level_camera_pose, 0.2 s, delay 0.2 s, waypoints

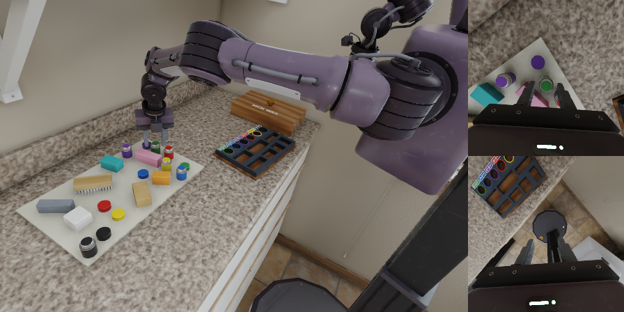R 362 286 723, 0 100 0, 95 0 31, 48. L -198 516 746, -6 98 16, 93 0 37, 44. Base. Camera 577, 8 59 81, 99 -13 0
R591572431500600500595500531048 L450629437494598516593500537044 B500500500

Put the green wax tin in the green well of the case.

R591572431501600500595499532048 L450634437 B500499500
